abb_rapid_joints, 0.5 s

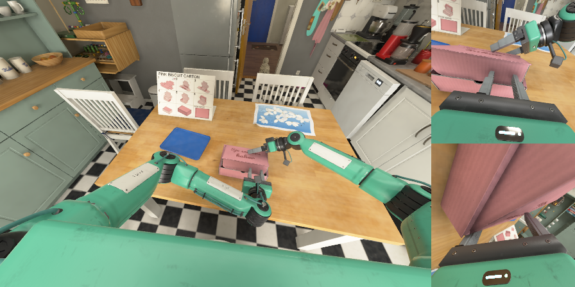R joints 53 45 -72 85 118 -47 -25, 627 -143 87, 9 81 -58, -64 49 59, 95. L joints 55 0 -108 101 -18 -100 101, 490 -140 100, 94 -10 -31, -11 -99 -1, 40. Torso joints 660. Base. Head 6 49. Camera 132 6 689, 65 7 -75, 11 -99 0
T_ROB_R: MoveAbsJ [53.5,45.3,-72.4,85.3,117.5,-47.2,-25.1], vmax, fine, tool0;
T_ROB_R: g_MoveTo 95.1;
T_ROB_L: MoveAbsJ [55.4,0.1,-107.5,101.1,-17.7,-100.0,101.3], vmax, fine, tool0;
T_ROB_L: g_MoveTo 40.2;
Set_torso [660.2];
Set_base [0.0,0.0,0.0];
Set_head [6.2,48.6];

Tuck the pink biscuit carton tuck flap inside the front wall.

T_ROB_R: MoveAbsJ [52.5,44.8,-72.5,84.4,117.1,-46.8,-26.3], vmax, fine, tool0;
T_ROB_R: g_MoveTo 94.8;
T_ROB_L: MoveAbsJ [54.4,0.5,-108.7,104.4,-18.4,-103.2,101.4], vmax, fine, tool0;
Set_head [6.1,48.6];
